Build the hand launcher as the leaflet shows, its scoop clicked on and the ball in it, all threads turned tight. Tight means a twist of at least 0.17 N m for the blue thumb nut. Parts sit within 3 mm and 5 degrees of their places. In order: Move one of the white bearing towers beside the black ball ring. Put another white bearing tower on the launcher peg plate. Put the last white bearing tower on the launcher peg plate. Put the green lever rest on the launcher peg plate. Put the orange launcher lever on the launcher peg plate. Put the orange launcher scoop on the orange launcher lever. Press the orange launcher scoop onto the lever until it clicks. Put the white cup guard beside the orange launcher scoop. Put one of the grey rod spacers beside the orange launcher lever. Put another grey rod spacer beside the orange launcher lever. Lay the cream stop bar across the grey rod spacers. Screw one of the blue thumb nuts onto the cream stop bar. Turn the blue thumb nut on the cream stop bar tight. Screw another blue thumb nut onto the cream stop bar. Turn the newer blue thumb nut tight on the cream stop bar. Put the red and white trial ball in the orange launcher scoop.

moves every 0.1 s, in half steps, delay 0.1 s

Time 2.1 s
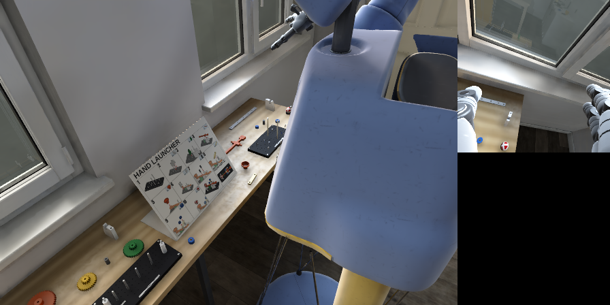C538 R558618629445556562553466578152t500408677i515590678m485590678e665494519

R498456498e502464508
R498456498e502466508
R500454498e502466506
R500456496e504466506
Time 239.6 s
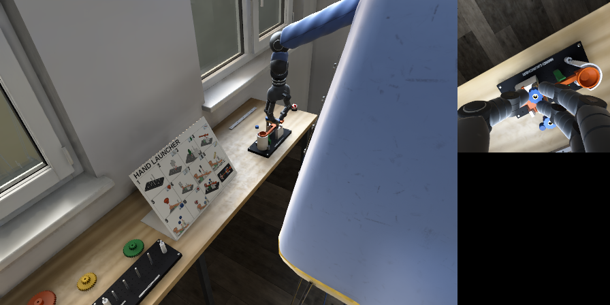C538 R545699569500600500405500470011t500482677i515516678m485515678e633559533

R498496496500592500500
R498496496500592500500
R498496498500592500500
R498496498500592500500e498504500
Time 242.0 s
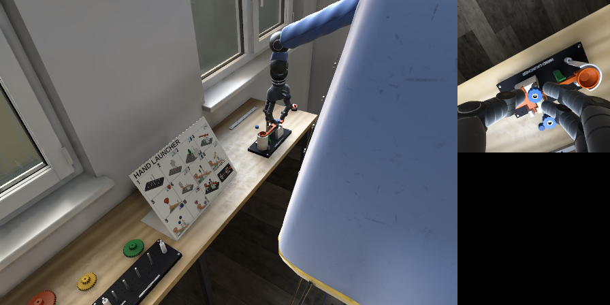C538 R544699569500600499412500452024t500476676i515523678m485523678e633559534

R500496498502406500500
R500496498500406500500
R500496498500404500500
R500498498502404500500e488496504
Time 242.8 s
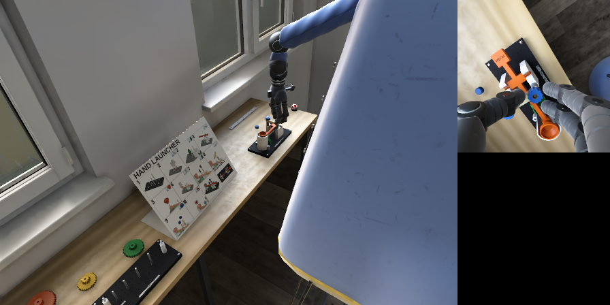C538 R544699569500600499539499408024t500476676i515523678m485523678e631556534

R498496496502406500500t500504500i500496500m500495500
R500496494500406500500m500495500
R500496496500406500500t500504500i500496500m500495500e488494504
R500496496500406500500t500504500i500496500m500495500
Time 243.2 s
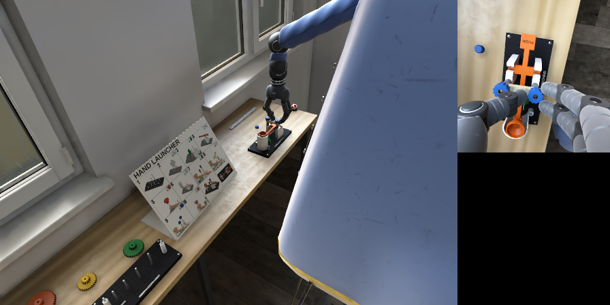C538 R544699569500600500590500457017t500479676i515520678m485519678e630555535

R500496496500410502500t500504500i500496500m500499500
R500498496500442502500t500499500i500501500m500499499
R500498498500478500500t500502499i500498499m500496498
Rt500506497i500495498m500493497
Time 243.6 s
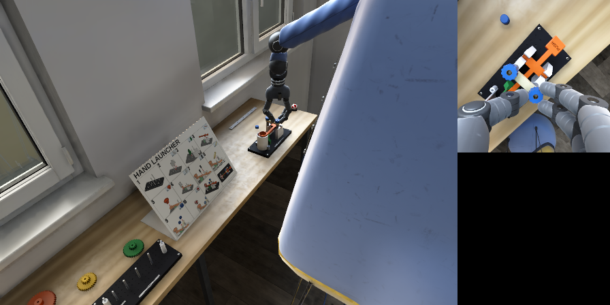C538 R544699568500600499600500510015t500480677i515518678m485517678e630553535

R500496498t500505498i500496499m500495499
R500496498502506500500t500506498i500496499m500494499
R500496498502538500500
R500496498500574500500t500506498m500493498e498504500
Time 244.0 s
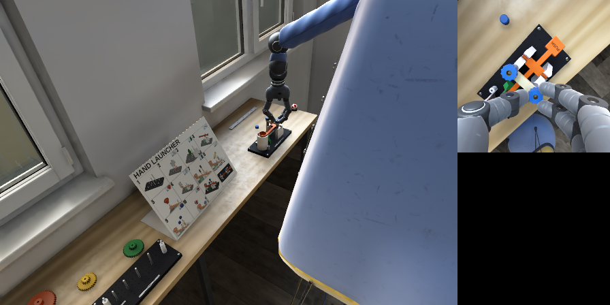C538 R544699568500600500600500504012t500481676i515517678m485517678e630553535

R500496500500592500500t500507497i500495498m500492497
R500496500500596500500t500508497
R502496498500598500500
R502496498500596500500e498508500
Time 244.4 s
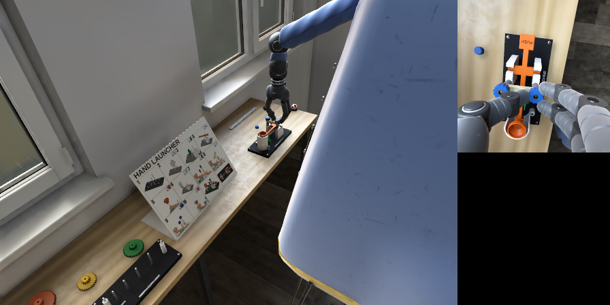C538 R544699569500600500579500439011t500482676i515517677m485516678e630555535

R502496498500594500500i500495498
R502496498500594500500
R502496498500596498500
R502496498500596498500e492506502
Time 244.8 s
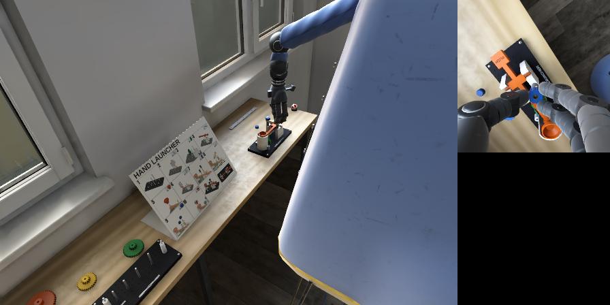C538 R544699569500600500518500402011t500482676i515517677m485516678e632556534

R502496498500596500500
R500496496500594500500
R502496496500596500500
R502496496500596500500
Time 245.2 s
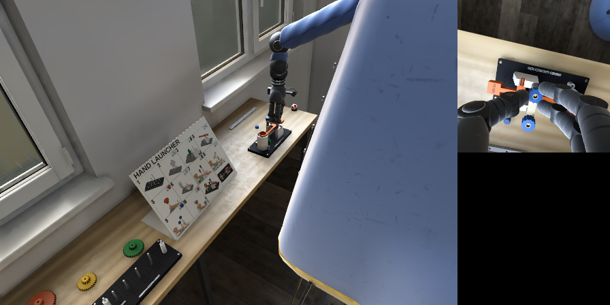C538 R544699569500600500447500415011t500482676i515517677m485516678e632557534

R500496496500594500500e498506500
R500496496498594500500
R500494496498592500500
R500496496500592500500
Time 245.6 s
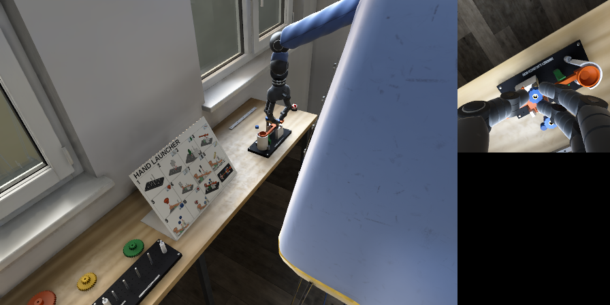C538 R545699569500600500407500464011t500482676i515516677m485516678e633559534

R498496496500592500500e498506500
R498496496500590500500
R498496496500590500500
R498496498500592500500
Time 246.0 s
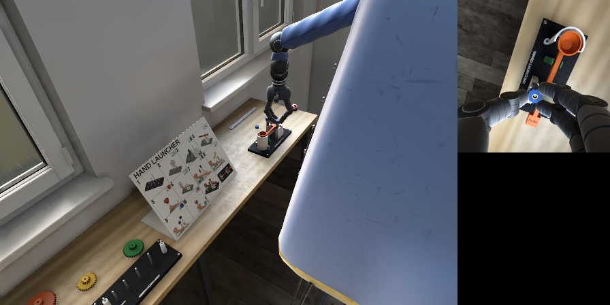C538 R545699568500600500409500541011t500481676i515516677m485515678e634560533

R498496498500592500500e498502500
R498494498500592500500
R498494498500592500500
R498496498500592500500
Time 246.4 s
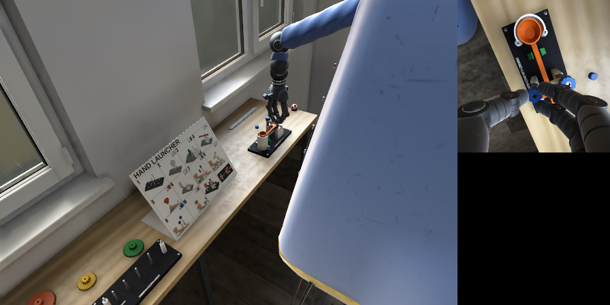C538 R544699568500600499458501591011t500481676i515515677m485514678e634561533

R498498498500584500500
R498498498500552500500
R498498498502518500500
Rt500509497i500498500m500496499
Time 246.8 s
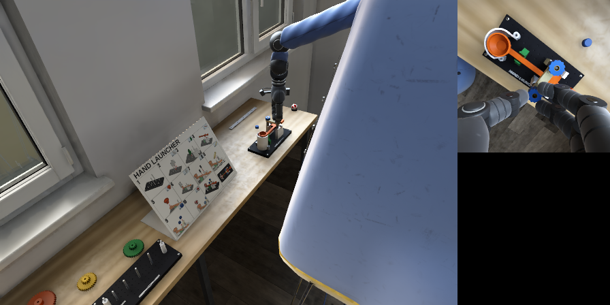C538 R544699568500600499506501600010t500481676i515514676m485514677e635562533

hold
R500496498500500500500
hold
Rt500506498i500499500m500496499
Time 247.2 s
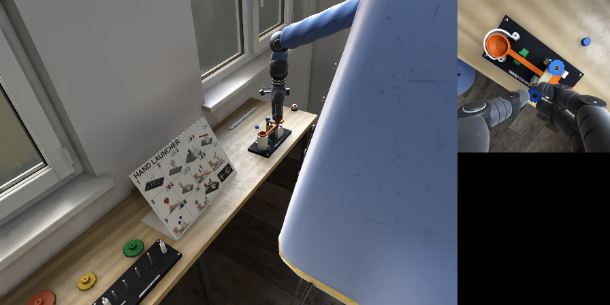C538 R544699568500600500507500600009t500482676i515515677m485514678e635562533

Rt500503499i500502500m500498499
Ri500501500m500499499
R500500498500496500500t500501500m500499500
R500500500500492500500t500500499m500501500
R500498500502462500500t500499500i500501500m500502500
R500500498502426500500t500498500i500503500m500503500
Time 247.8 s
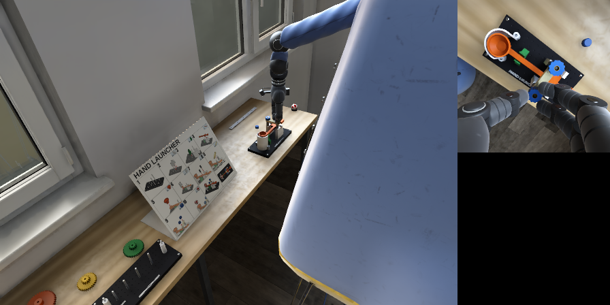C538 R544699568500600499504501600012t500481676i515516677m485515678e634562533

R502500498500408500500t500497500i500504500m500504500
R504498498500404500500t500494500i500506500m500509500
R502496498500404502500t500494500i500505501m500507500e496492502
R502496498500404502500t500497500i500504501
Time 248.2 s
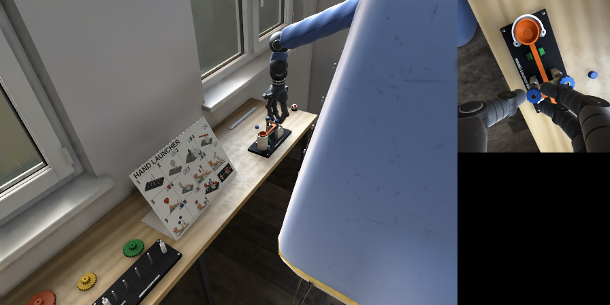C538 R544699568500600499444501583020t500477676i515519677m485520678e634562533

R502496498502406500500t500500501m500501500
R502496496502406500500t500501500
R500496498500404500500t500501500i500501500e490494504
R500496500500404500500
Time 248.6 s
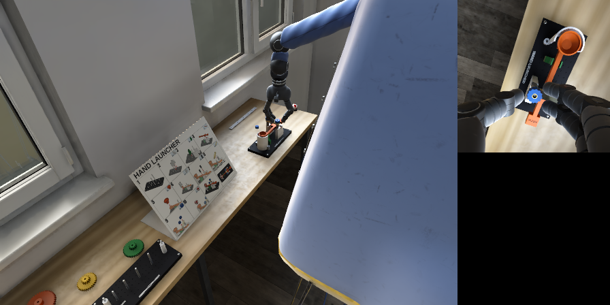C538 R545699568500600500403500524027t500474677i515523678m485524678e634561533

R498496500500404500500
R500498498500406500500
R500498498502406500500
R500496498502406502500e492492504
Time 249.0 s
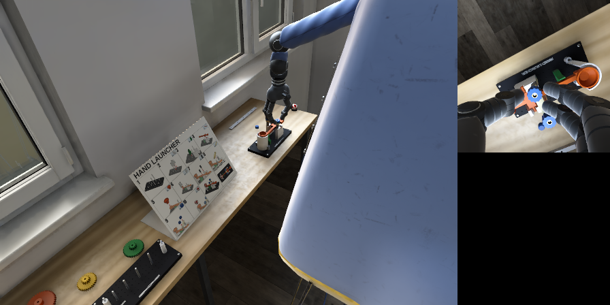C538 R544699569500600499412500452027t500474677i515524678m485524678e633559533

R500496496500404502500
R498494498500404500500
R500496498502406500500
R500498498502406500500
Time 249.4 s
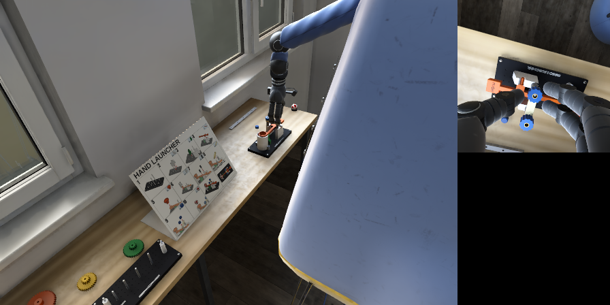C538 R544699569500600499467499406027t500474677i515524678m485524678e632558534

R500500496500424500500
R498502496500462500500
R500504496t500505500i500495500m500495500
hold
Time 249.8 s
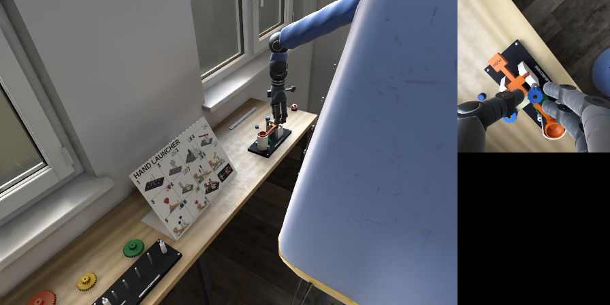C538 R544700569500600499520499402027t500474677i515524678m485524678e632558534

Rt500505500i500495500m500495500
R500496498t500505500i500495500m500495500
Rt500505500i500495500m500495500
Rt500499500i500499500m500495500
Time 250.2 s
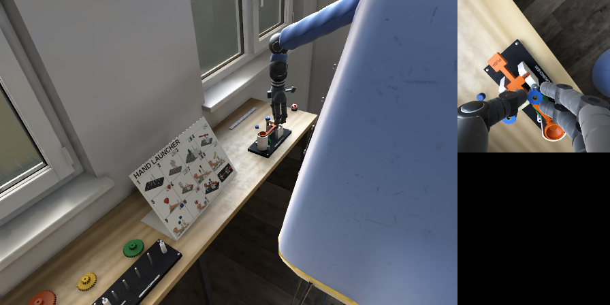C538 R544700569500600500520500402016t500480677i515518678m485519678e631558534

Rt500504499i500497499m500498499
Rt500514494i500490496m500491496
Rt500523490i500483493m500485493
Rt500518492i500486494m500488495
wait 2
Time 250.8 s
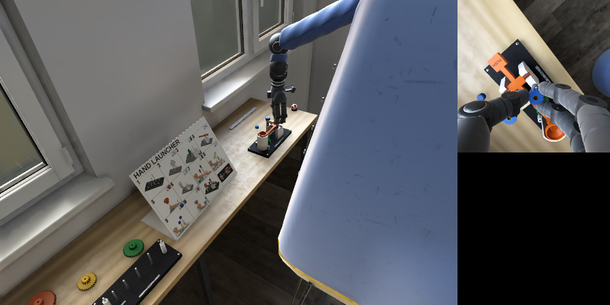C538 R544700569500600500519500402010t500482676i515516678m485515677e631558534

hold
R500494496500518500500t500518493i500486495m500488496e494496502
R500494496500538500500t500520491i500484494m500486495
R500496496500546500500t500522490i500482493m500485494
R500496496500546500500t500524488i500481492m500484493
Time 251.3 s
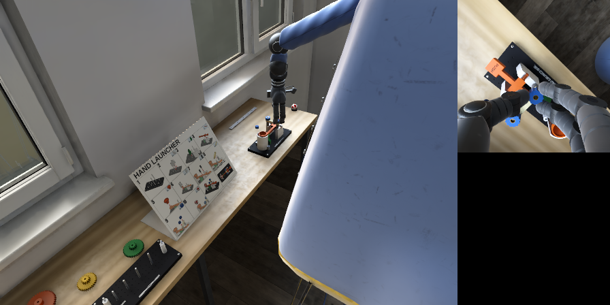C538 R544700569500600500501500400010t500483676i515516678m485514677e631557534

R500494496500544500500
R500494496500542500500
R500496496500540500500
R500494496500536500500
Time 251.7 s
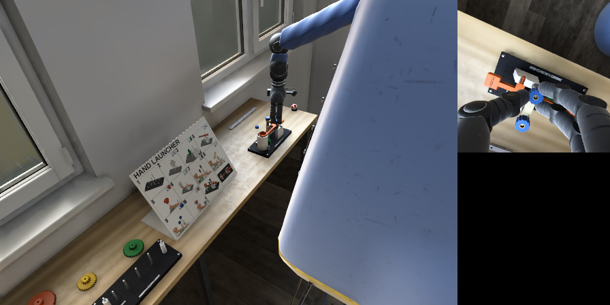C538 R544700569500600500469500405009t500483676i515516678m485514677e632558534

R498494496500526500500
R498494496500518500500
R498494496500516500500
R498494496500514500500
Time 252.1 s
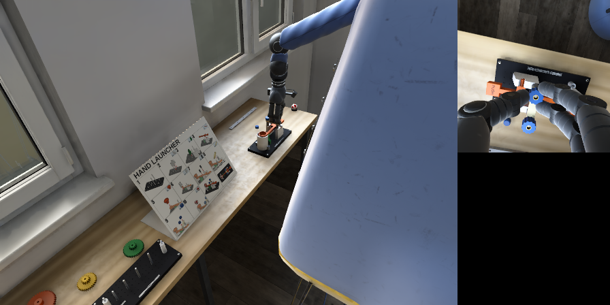C538 R544700569500600499453500412009t500483676i515516678m485514677e632559534

R498494496500512500500
R498494496500512500500
hold
R498494496500504500500
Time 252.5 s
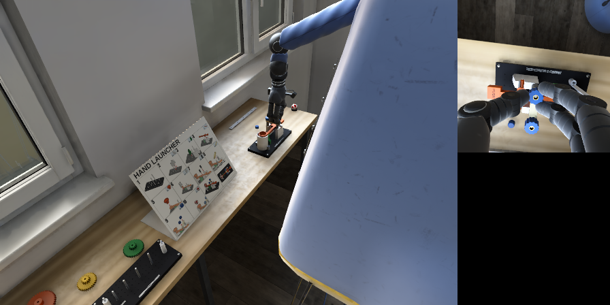C538 R544700569500600499446500416009t500483676i515516678m485513677e632559534

hold
hold
Ri500481492m500486494
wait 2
R500488496502498500500t500512495i500490496m500493497
R500482494502490502500t500499500i500499500m500499500
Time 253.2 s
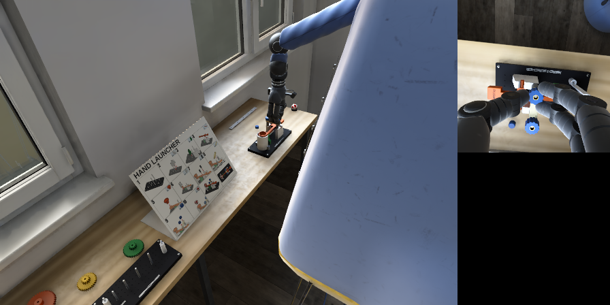C538 R544700569500600499445500416009t500483676i515516678m485514677e632559534

R500484496500458502500t500498500i500501500m500501500e496492502
R500486496500424500500t500498500i500503500m500503500e490490504
R500490496502408500500t500498499i500503499m500504499e490494504
R500496498502408500500t500495499i500505499m500508500
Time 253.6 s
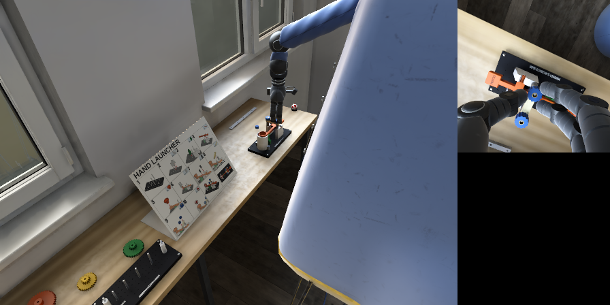C538 R544698569500600500483500401015t500479677i515519678m485516677e632557534

R500502500500438500500t500495500i500505500m500507501
R500508498500476500500t500502500i500498500m500500501
Rm500497501
Ri500496500
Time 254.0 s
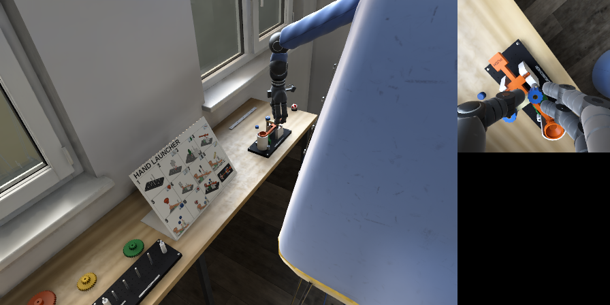C538 R544700569500600500521500402021t500477676i515521678m485521678e632557534

R502496496t500504500i500496500m500496500
Rt500504500i500496500m500495500
Rt500499500i500496500m500495500
Rt500502500i500499500m500498500
Rt500512495i500493497m500492496
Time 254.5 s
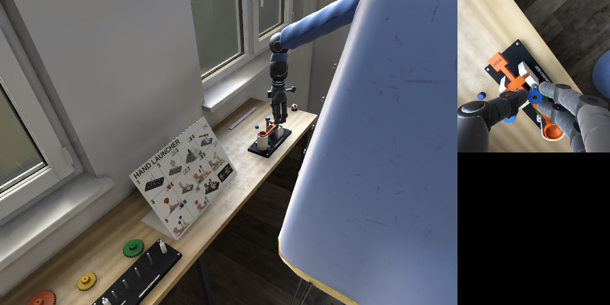C538 R544700569500600500521500402014t500479677i515517678m485516679e632557534

Rt500521491i500486494m500486493
Rt500525488i500483492m500482491
R500496496i500484493m500482492
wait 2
R500494496500520500500
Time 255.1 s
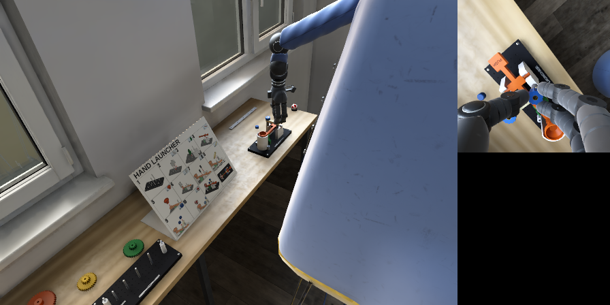C538 R544700569500600500520500402010t500482676i515514677m485515677e632557534

R500494496500540500500
R500494496500546500500
R500494496500544500500
R498496496500544500500
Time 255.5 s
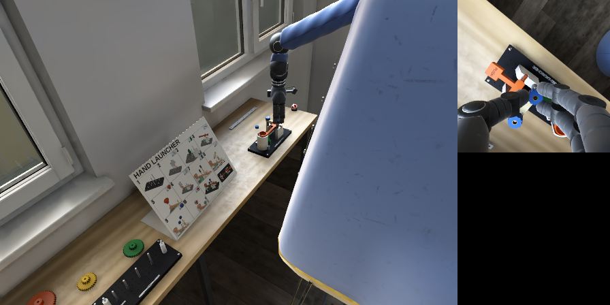C538 R544700569500600500493500400009t500482676i515514677m485515677e632558534

R498494496500542500500
R496494496500532500500i500487495m500481492
R496494496500520500500
R494494498500514500500i500490496m500479492
